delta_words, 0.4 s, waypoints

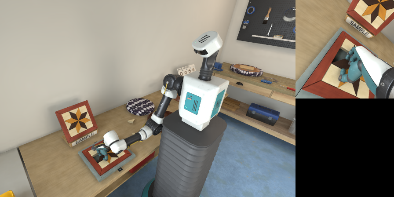R -238 860 713, 7 98 -18, -70 17 69, 22, tips 17 21 107, 17 73 108, 7 43 74, -10 40 65, -21 40 58. Base. Camera 884, 3 48 88, 100 -7 0

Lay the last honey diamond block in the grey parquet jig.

R right 2 near 2 open 1t500501500i500499500m500500500r500500500l500499501 B500500501
